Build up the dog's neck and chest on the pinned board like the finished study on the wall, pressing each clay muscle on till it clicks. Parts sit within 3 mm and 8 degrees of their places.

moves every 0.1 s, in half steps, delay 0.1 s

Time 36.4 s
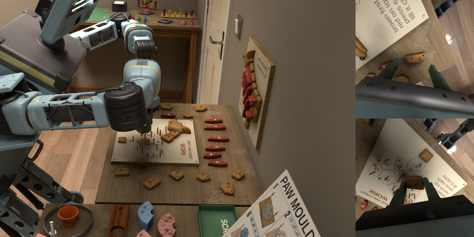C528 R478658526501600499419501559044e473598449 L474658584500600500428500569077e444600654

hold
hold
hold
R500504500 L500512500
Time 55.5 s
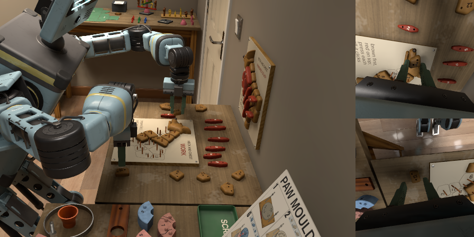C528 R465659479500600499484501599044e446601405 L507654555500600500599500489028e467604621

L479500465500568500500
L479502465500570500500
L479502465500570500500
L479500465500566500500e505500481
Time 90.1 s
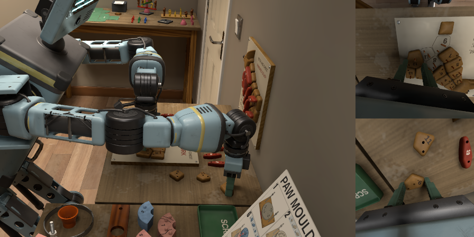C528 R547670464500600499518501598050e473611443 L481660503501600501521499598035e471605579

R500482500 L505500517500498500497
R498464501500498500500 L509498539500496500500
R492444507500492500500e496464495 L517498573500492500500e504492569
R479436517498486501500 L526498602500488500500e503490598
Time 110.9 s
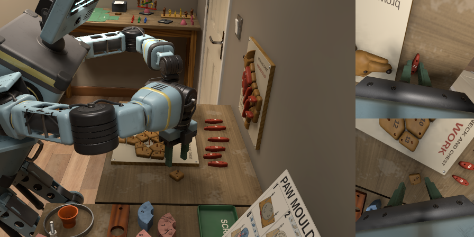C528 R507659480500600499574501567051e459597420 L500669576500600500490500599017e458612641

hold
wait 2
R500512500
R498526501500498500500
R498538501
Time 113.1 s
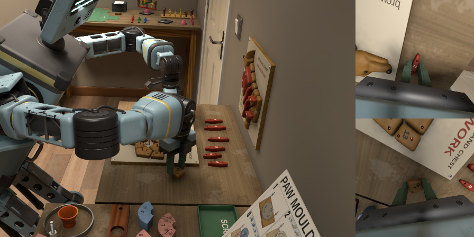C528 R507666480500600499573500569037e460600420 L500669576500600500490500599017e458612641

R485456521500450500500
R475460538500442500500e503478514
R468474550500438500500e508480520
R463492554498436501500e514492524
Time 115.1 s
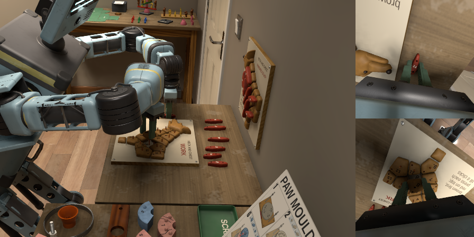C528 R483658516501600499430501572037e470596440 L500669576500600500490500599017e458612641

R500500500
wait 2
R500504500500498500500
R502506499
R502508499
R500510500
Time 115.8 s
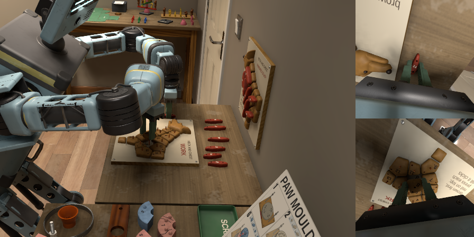C528 R483659516501600499430501571037e470596440 L500669576500600500490500599017e458612641

R500514500
R500518500
R500518500
R500516500
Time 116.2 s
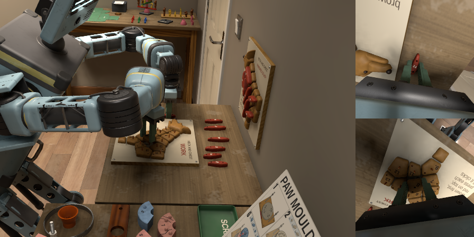C528 R483662516501600499430501571037e470598440 L500669576500600500490500599017e458612641

R500510500
hold
hold
hold
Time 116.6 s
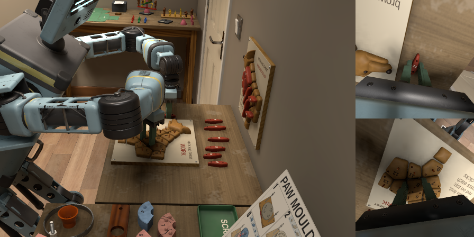C528 R483664516501600499430501571037e470599441 L500669576500600500490500599017e458612641

R500500500500500500510
R500500500500500500507
hold
hold
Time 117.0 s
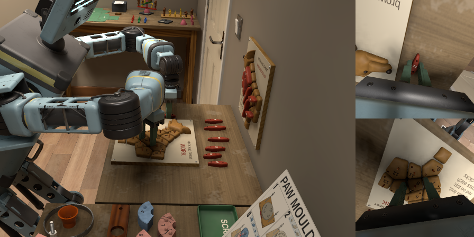C528 R483664516501600499430501571044e470599441 L500669576500600500490500599017e458612641

R500492500
R500478500
R505476502
R515488509
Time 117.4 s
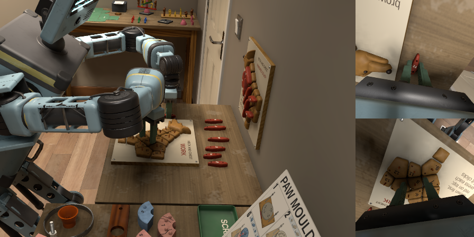C528 R483661516501600499430501571044e470598440 L500669576500600500490500599017e458612641

R517498510
hold
hold
hold
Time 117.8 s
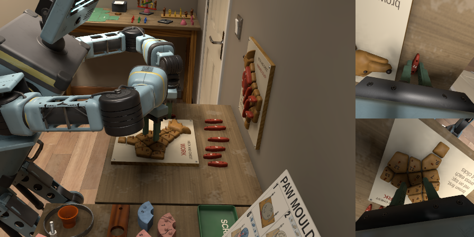C528 R485661517501600499430501571044e471598442 L500669576500600500490500599017e458612641

R500500500500500500474
hold
hold
hold
hold
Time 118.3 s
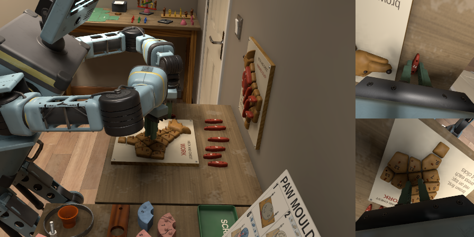C528 R485661517501600499430501571018e471598442 L500669576500600500490500599017e458612641

hold
R500506500
R500516500
R500524500e502508499
R500526500e502508499
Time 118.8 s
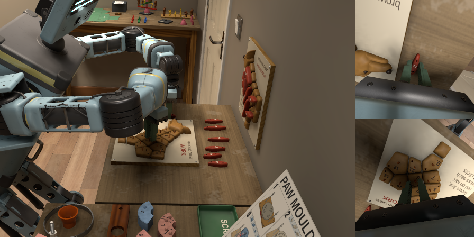C528 R485663517501600499430501571018e471599442 L500669576500600500490500599017e458612641

R500528500e502508499
R500532500
R500538500
R500540500
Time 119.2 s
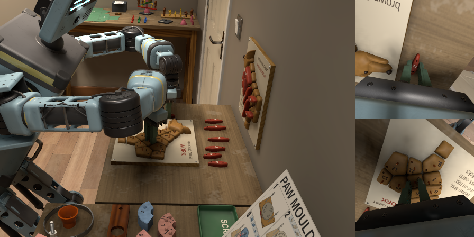C528 R485665517501600500430501571018e471599442 L499669576500600500490500599017e458611641

R500528500
R500510500
R500492500
R500476500
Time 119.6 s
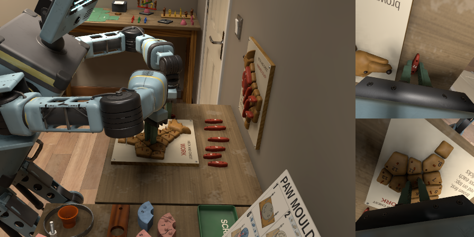C528 R485665517500600499430501571018e471600442 L500669576500600500490500599017e458612641

R500472500
hold
R500496500
hold
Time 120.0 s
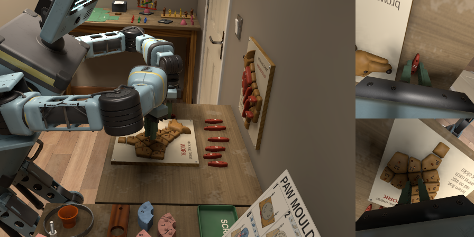C528 R485661517501600499430501571018e471598442 L500669576500600500490500599017e458611641

hold
R513498495500504500518 L500482500
R532498489500508500500 L500466500500504500500
R558500479500516500500e498500496 L500464500500522500500
R582500469500524500500e498502496 L499468498500542500500e500480496
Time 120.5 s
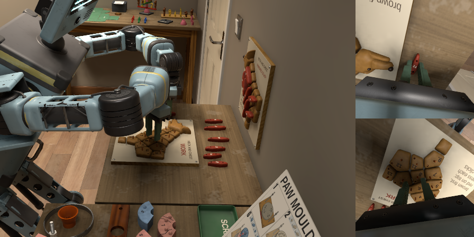C528 R489660516501600499432501573036e471598442 L500665576500600500491500600017e458610641

R600496464500530500500e503508501 L500466494500560500500
R605496462500532500500e506512510 L498464486500570500500
R607498461500532500500e507510517 L497470477500574500500
R605502462499532498500e511512528 L496478469503574501500
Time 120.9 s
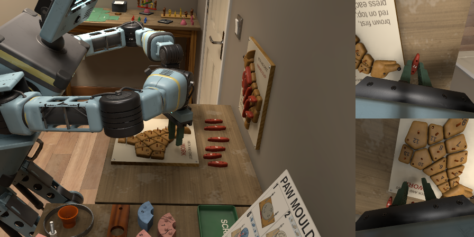C528 R509659509500600499449501586036e471599442 L499658575500600500533500595017e458606640

R606496464499532498500e511506539 L496482463500574500500
R603500462499530498500 L493494462500574500500
R593498469499528498500 L493500462500574500500
R576500474499522498500 L494502459500574500500
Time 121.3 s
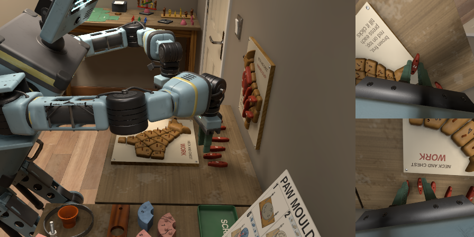C528 R532659500500600499471501596036e474602450 L498654567500600501578499562017e461605634

R553500483501514497500 L494502459500576500500
R532500489499508498500 L494502459500576500500
R516500496499504498500 L494502459500574500500e514502471
Re500498506 L492502460500574500500e515496468
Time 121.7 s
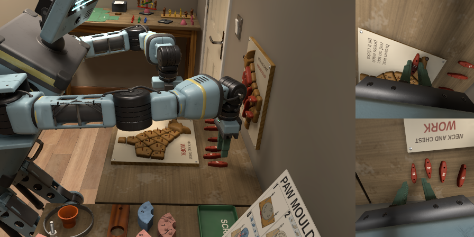C528 R544659496500600499483501599036e476605461 L497655558500600501600500509017e465607628

R500500500500500500500 L492500458500574500500
R501496502 L494500457499574498500
L495506461500574500500
L495502461498572501500
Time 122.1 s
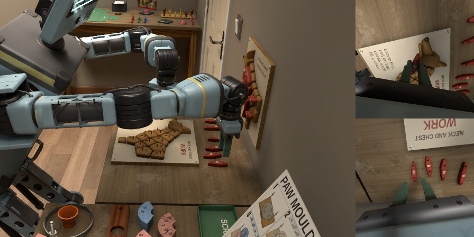C528 R545659496500600499484501599036e476605462 L495655549501600501589500454017e468607620

L494502464498566501500e508502473
L494502470500556500500e507494474
L496500480500538500500e504498483
L498500486500522500500
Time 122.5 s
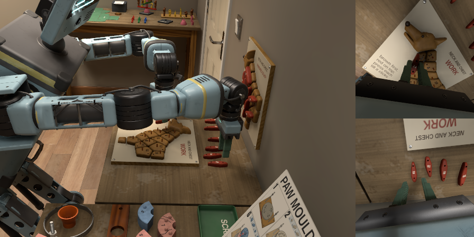C528 R545659496500600499484501599036e476605462 L494656541500600501556500417017e470607614

L500506494500510500500
L499506498
L498508501
hold
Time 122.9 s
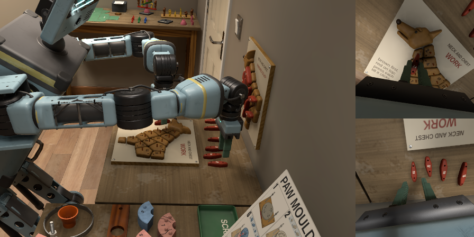C528 R545659496500600499484501599036e476605462 L494656539501600501547500412017e470608612

L500502500
hold
hold
hold
R500512500 L502504499500508500500
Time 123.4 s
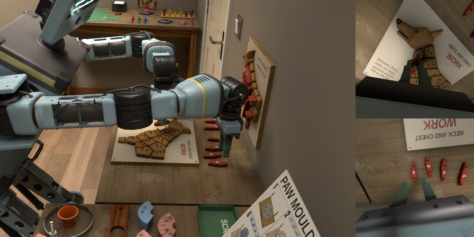C528 R545659496500600499484501599036e476605462 L494657539501600501547500412017e470608612

R500526500 L501508497500514500500
R500540500 L501512497
R500546500 L500514500
R500540500 L500514500
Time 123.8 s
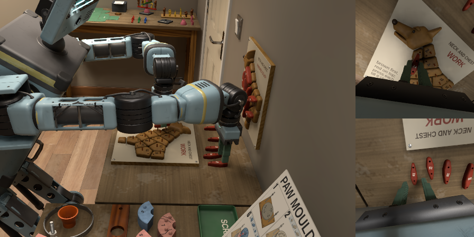C528 R545666496500600499484501599036e476608461 L494659539501600501542500409017e471609612

R500524500 L500512500
R500512500
hold
hold
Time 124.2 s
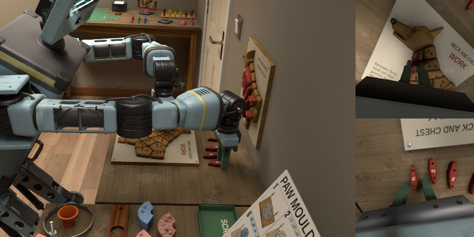C528 R545670496500600499484501599036e476611461 L494661539501600501542500409017e471611612

hold
R500500500500500500464 L500508500
L500518500
L500522500
L500526500
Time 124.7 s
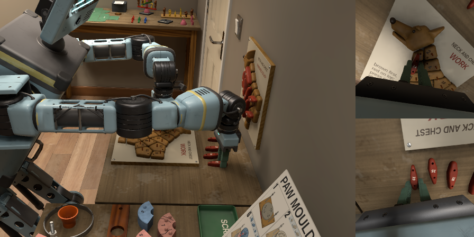C528 R545670496500600499484501599020e476611461 L494662539501600500542500409017e471612612

L500534500
L500540500
L500542500
hold
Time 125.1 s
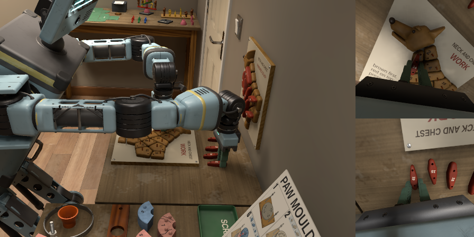C528 R545670496500600499484501599019e476611461 L494663539501600500541500409017e471612612

L500514500
L500496500
L500492500
hold
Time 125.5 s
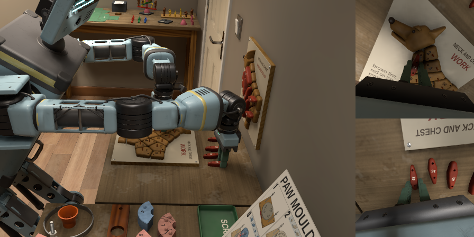C528 R545670496500600499484501599019e476611461 L494664539500600500541500409017e471613612

R500500500
hold
L500500500500500500500
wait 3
L500500500500500500510
L500500500500500500506
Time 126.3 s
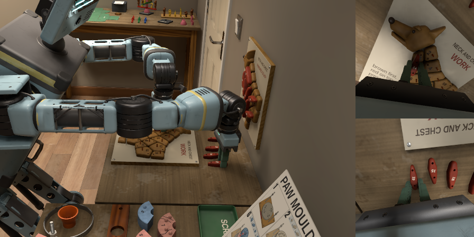C528 R545670496500600499484501599019e476611461 L494664539501600500541500409017e471613613

R500498500
R500486500 L500486500
R500470500 L500470500502498499500
R494452500500512500500 L505464502501484502500
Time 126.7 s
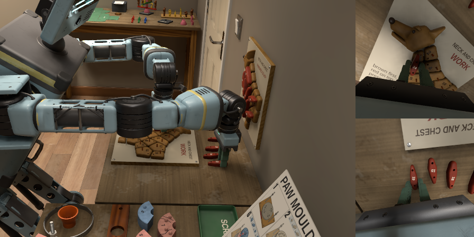C528 R545669496500600499484501599019e476611461 L494662539501600500541500409023e471612612

R486440502500526500500 L512470504499464503500
R465446505500536500500 L523480508499450503500
R440466507501540502500 L532488511499444503500
R423480507501544502500e480470430 L539492510497440503500e499490498
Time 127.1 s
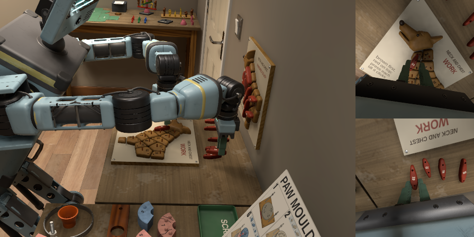C528 R541658496501600499501501600019e475604456 L497656540499600500562500421023e471609612

R411492508501548502500e479470433 L543498511497434503500
R401500512501552502500e476478436 L546502514496432502500
R399504513501554502500e477484444 L546504514496430502500
R399504513501552502500e477480453 L549504515496430502500
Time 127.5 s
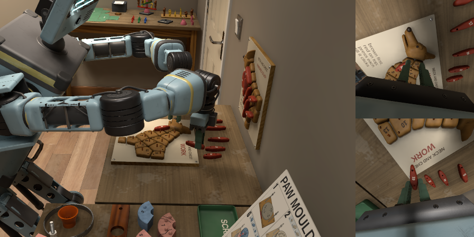C528 R523655498501600499536500593019e470598441 L506655543498600496592500460023e471608612

R399502513501552502500 L548502513496430500500
R399506511501552502500 L546504514496430500500
R401504512501552502500 L549502515497430499500
R406504512501550502500 L549504515497430499500
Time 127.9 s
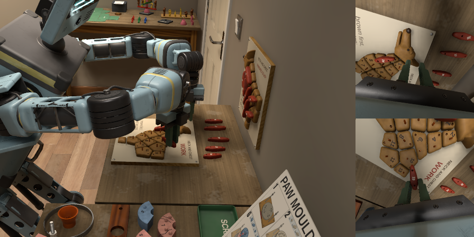C528 R501656501502600500569499572019e466594432 L517655546501600492599500513023e471609611

R418504510501544502500e487480490 L549504515497430497500e500496494
R434504507499534503500 L549504515497430497500e502492488
R457500505499522503500 L549502515496430495500
R476502503501512502500 L549502515496430495500
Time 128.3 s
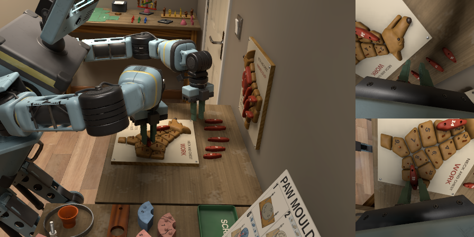C528 R483657503501600500589499546019e463590429 L528656549506599492578500562023e471609609

R490506502 L550502517498430496500
R498508501 L548504517498430496500
R502508499500500500500 L547504515498430496500
L545504516500434496500e503492460
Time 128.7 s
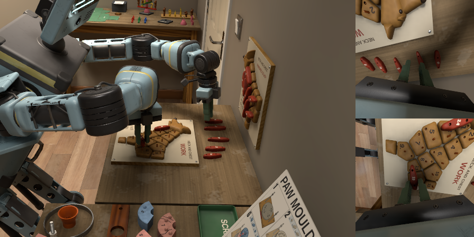C528 R479658503501600500591500541019e463590429 L539657553513599495535500594023e472609604

L540502514500444496500
L531500511500456496500
L520502507501472497500
L512500504501486497500
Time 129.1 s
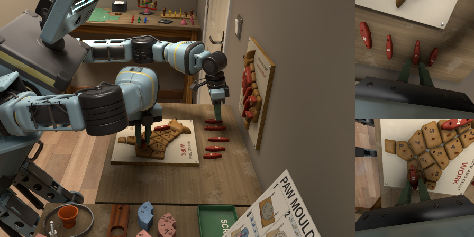C528 R480658503501600500591499541019e463591429 L547657556517599501492500600023e473609596

L505500502499494498500
hold
hold
L500500500
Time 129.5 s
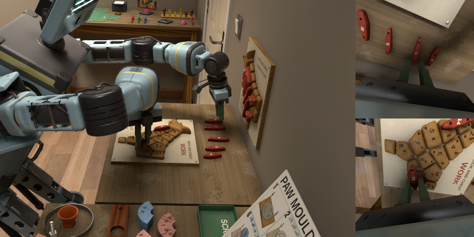C528 R480658503501600500591499541019e463591429 L549657556518598502485500599023e473609594

hold
hold
L500500500500500500510
hold
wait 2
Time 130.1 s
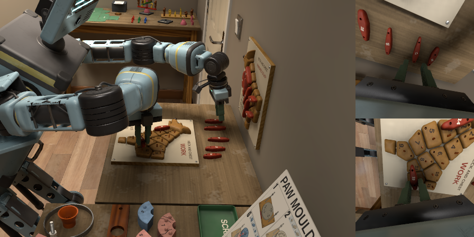C528 R480658503501600500591499541019e463591429 L549657556518598502486500599033e473609594

R500502500500502500500 L500506500
R498506501500508500500 L500518500
R498508501500510500500 L500532500
R500510500 L500544500
R500512500 L500546500
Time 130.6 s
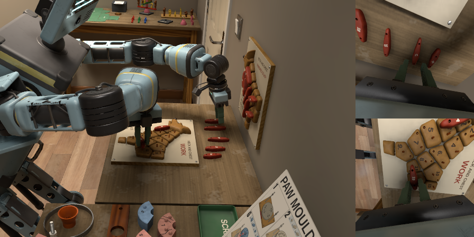C528 R480659504501600500593499537019e463591429 L549661556518598502486500599033e473611594

R500512500 L500534500
R500510500 L500522500
hold
hold
